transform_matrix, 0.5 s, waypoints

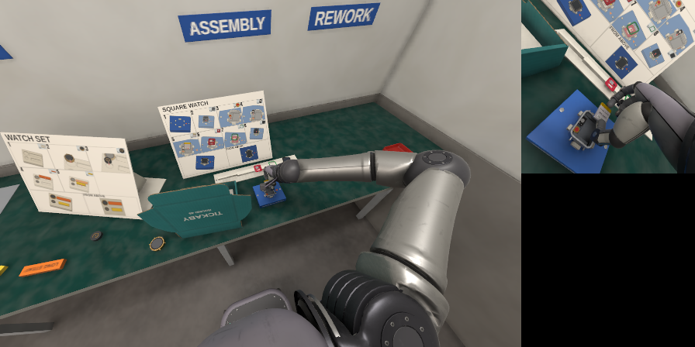R 497 -184 54, 0 11 -99, 100 0 0, 15, tips 14 20 91, 15 57 92, 6 37 55, -8 35 49. Base. Head -19 51. Camera 122 -27 615, 60 -20 -78, -32 -95 0
matrix: 0.002 1.000 0.004 0.497 0.994 -0.003 0.112 -0.184 0.112 0.004 -0.994 0.054; gripper: 0.015; thumb: 0.014 0.020 0.091; index: 0.015 0.057 0.092; middle: 0.006 0.037 0.055; ring: -0.008 0.035 0.049
base: 0.000 0.000 0.000
head: -0.326 0.889

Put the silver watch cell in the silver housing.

matrix: 0.006 1.000 -0.001 0.476 0.993 -0.006 0.114 -0.187 0.114 -0.002 -0.993 0.038; gripper: 0.000; thumb: 0.015 0.023 0.089; index: 0.016 0.052 0.090; middle: 0.005 0.037 0.055
base: 0.000 0.000 -0.001
